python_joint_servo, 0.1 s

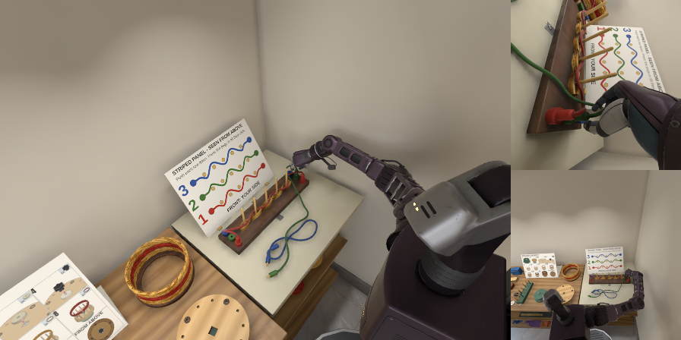R joints 22 57 -8 62 91 -53 -86, 526 -497 86, 39 -24 -89, 69 72 11, 11, tips 13 23 104, 13 56 105, 6 36 62, -9 34 54, -18 33 50. Torso joints 652. Base. Camera 155 301 908, 44 -59 -68, -84 -53 -8
arm.servo_j([0.386, 1.003, -0.133, 1.079, 1.595, -0.921, -1.506])
arm.gripper.move(0.011)
arm.move_thumb(0.013, 0.023, 0.104)
arm.move_index(0.013, 0.056, 0.105)
arm.move_middle(0.006, 0.036, 0.062)
arm.move_ring(-0.009, 0.034, 0.054)
arm.move_little(-0.018, 0.033, 0.050)
torso.move(0.652)
base.move(0.000, 0.000, 0.000)

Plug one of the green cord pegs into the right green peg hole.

arm.servo_j([0.583, 0.987, -0.268, 0.944, 1.473, -1.041, -1.099])
arm.move_index(0.013, 0.055, 0.106)
arm.move_little(-0.017, 0.033, 0.049)
